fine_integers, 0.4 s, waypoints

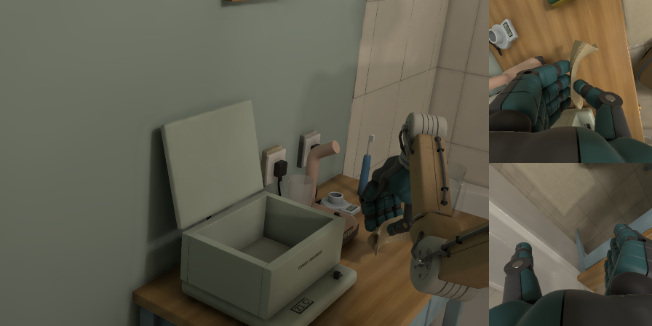R 661 -242 891, -1 0 -100, 0 100 0, 156, tips 0 -96 181, 43 93 184, 14 93 184, -14 93 184, -43 93 184. L 679 221 880, 33 1 -94, -87 -39 -31, 4, tips 0 19 181, 43 -10 185, 14 -10 185, -14 -10 185, -43 -10 185. Camera -552 811 1500, 92 -18 -36, -16 -98 7
66139,-24250,89138,1,-31274,29,15640,0,-9582,18063,4273,9286,18368,1424,9286,18368,-1425,9286,18368,-4273,9286,18368,67852,22102,87993,-24370,16099,-4092,384,0,1923,18113,4273,-1040,18454,1424,-1044,18455,-1424,-1045,18456,-4273,-1036,18452

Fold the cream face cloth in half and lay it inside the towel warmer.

66170,-24269,89155,9,-31405,27,15640,0,-9581,18064,4273,9284,18368,1424,9284,18368,-1424,9284,18368,-4273,9284,18368,67684,22337,89593,-24033,15945,-4944,0,0,832,17719,4273,-412,18205,1424,-415,18207,-1424,-417,18207,-4273,-468,18221
